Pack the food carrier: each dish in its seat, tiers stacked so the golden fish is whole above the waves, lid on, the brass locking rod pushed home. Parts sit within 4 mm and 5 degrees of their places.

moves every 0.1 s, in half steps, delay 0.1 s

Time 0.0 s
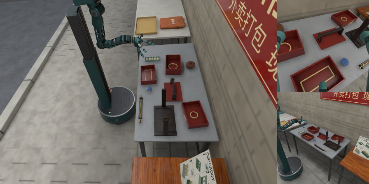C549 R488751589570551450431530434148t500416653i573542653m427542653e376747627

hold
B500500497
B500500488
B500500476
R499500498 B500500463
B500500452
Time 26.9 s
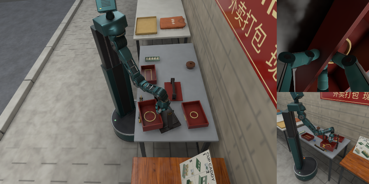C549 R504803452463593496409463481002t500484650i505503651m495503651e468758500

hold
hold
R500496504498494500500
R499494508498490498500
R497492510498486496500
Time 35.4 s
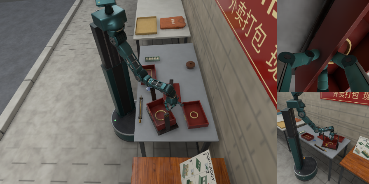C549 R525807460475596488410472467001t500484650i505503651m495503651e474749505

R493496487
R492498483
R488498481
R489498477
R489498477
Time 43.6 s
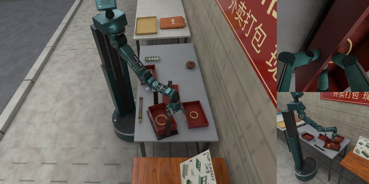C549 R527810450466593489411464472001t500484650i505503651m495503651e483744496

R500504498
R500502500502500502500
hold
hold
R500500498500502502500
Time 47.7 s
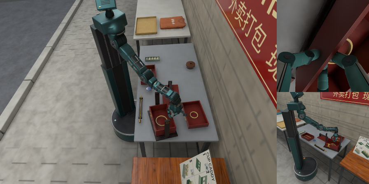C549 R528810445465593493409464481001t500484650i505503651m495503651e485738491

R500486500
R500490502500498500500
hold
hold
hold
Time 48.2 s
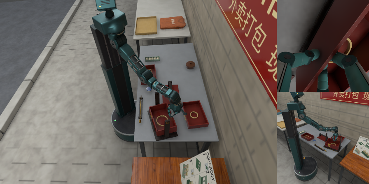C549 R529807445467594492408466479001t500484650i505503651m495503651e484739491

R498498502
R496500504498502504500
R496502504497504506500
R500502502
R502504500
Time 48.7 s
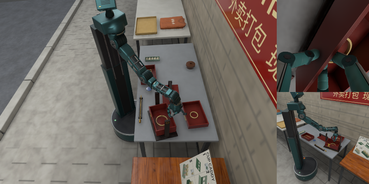C549 R528808445466594492408465481001t500484650i505503651m495503651e484740492

R500506500
R500506502
R500504502
R500502500
R500502500
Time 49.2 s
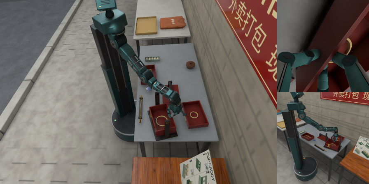C549 R528810445465593492408464481001t500484650i505503651m495503651e485739492

R500502500
hold
hold
R500502502500500500500t500529482i465480464m535480464
R500500502t500520488i476486477m524486477
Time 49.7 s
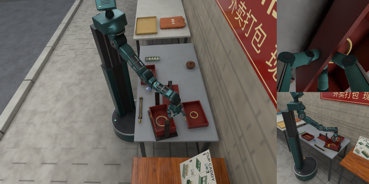C549 R528810445465594492408465481001t500484650i505503651m495503651e485738491

Rt500502498i500500495m500500495
Rt500488502i518511501m482511501
Rt500486503i521512502m478513502
R500496502t500485503i522512503m477513503
R498482500t500494501i511506501m489506501
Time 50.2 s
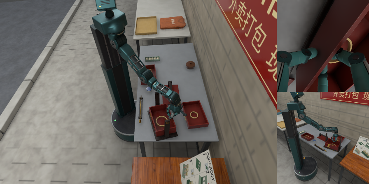C549 R528810445466594492408465481026t500475652i517510651m483510651e485739492

R500466500500498500500t500499500i503502500m498501500
R502450500500488500500i499499500
R504444502498476500500
R506458503494460499500t500501500
R510478503492446499500
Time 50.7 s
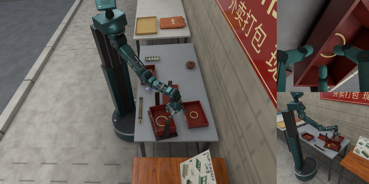C549 R529801445467594488410465473044t500470653i527515652m474515652e484741493

R513492506492438499500
R517496506492434499500
R521498506492434499500
R523500509492434501500
R523502509492434503500
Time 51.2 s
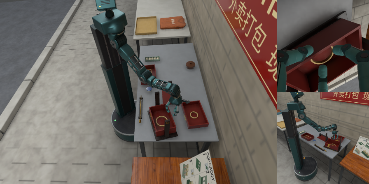C549 R532797446480592468433463435043t500470653i526515652m474515652e483745497

R523504509490436503500
R523506509490436503500
R525506509489434505500
R525506509489434507500
R525506511489436509500
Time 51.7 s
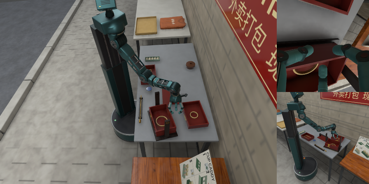C549 R540798448505588453488454412043t500470653i526515652m474515652e484746500

R525506511487436509500
R527506511487436509500
R525504513487436511500
R523502513485436510500
R520500514485436510500
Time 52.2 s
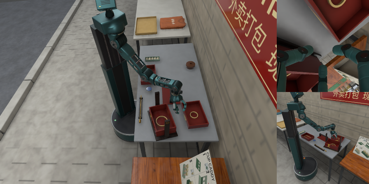C549 R547800451526584452542446428043t500470653i526515652m474515652e486746503

R519496514485436512500
R516492516486436515500
R512490519486436515500
R508486521486436515500
R506484521486438515500
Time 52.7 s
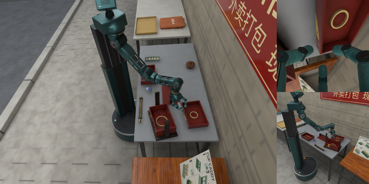C549 R552799455542582461577445467043t500470653i526515652m474515652e486748507

R503480523486438515500
R499478524486438515500
R495478524488444515500
R496478522490450515500
R498480520492456513500
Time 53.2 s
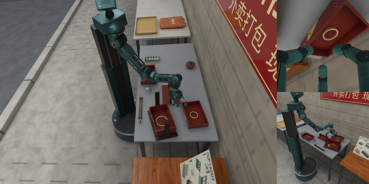C549 R553793462548585479586458527043t500470653i526515652m474515652e484751511

R498482518493460511500
R496484514493466509500
R497486512495474507500
R497492506497486506500
hold
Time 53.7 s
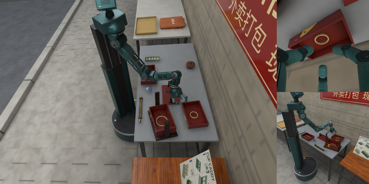C549 R552788466545589489575469558043t500470653i526515652m474515652e484752512

R500500500
hold
B500500501
B500500506
B500500516
B500500529
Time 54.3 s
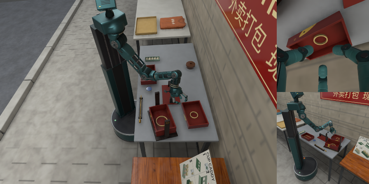C549 R552788467544589490574470560043t500470653i526515652m474515652e485752513

R502500502 B500500541
R503500505500498500500 B500500551
B500500559
B500500567
B500500573
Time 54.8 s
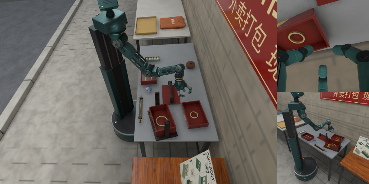C549 R565788489545589498563470571043t500470653i526515652m474515652e490752523

B500500577
B500500579
B500500579
B500500577
B500500573
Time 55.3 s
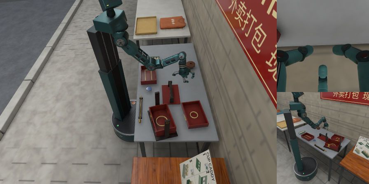C549 R577788531544589510541470586043t500470653i526515652m474515652e496752543

B500500568
B501500561
B501500553
B500500543
B500500532
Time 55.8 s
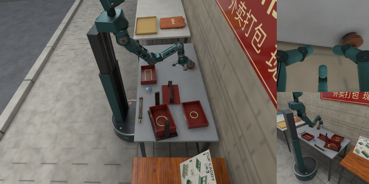C549 R578788566541589520520470593043t500470653i526515652m474515652e497752560

R500498497 B500500519
B501500508
R500500494 B509500505
B523500511
B539500519
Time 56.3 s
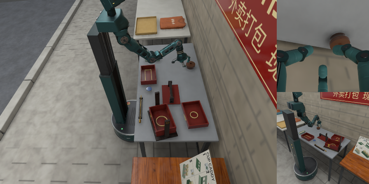C549 R578788579539589523512470595043t500470653i526515652m474515652e498752565

R511508501 B550501526
B555501529
R505504504 B552501527
B544501522
B531501516
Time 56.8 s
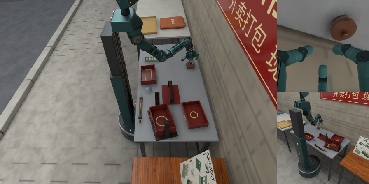C549 R601789588536589527504470595043t500470653i526515652m474515652e521752568

R492494498 B514500506
hold
hold
hold
hold
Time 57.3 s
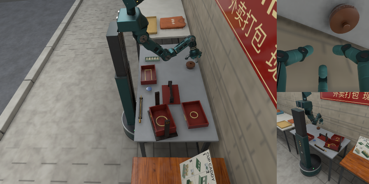C549 R607788592536589528501470595043t500470653i526515652m474515652e529752570

R504502499500502500500
R503502501
hold
hold
hold
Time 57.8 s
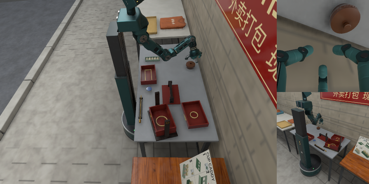C549 R607788592536589527502470595043t500470653i526515652m474515652e529752570

hold
R502510499e500508500
R500526500e500524500
R500540500e500538500
R500548500e499544498
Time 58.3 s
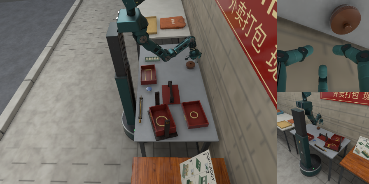C549 R607790592536589527502470595043t500470653i526515652m474515652e528754569

R500550500e497544499
R500546500e499542498
R500538500e500540500
R500526500e504538502
hold
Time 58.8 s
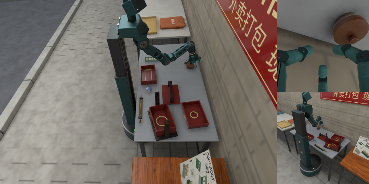C549 R607802592536589527502470595043t500470653i526515652m474515652e528765569

hold
hold
hold
hold
R499500506496490501500t500496500i503502500m497502500
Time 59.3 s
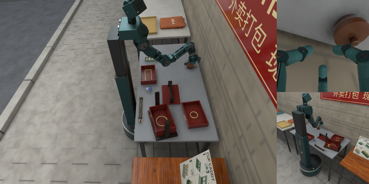C549 R607804592536589527502470595043t500470653i526515652m474515652e529768570

R497500514491478501500t500490500i508505500m492505500
R494500521488466501500t500485500i513507500m487507500
R492500524486460500500t500483500i515509500m485509500
R493500529481452500500t500482500i516509500m484509500
R493500533478446500500t500482500i516509500m484509500
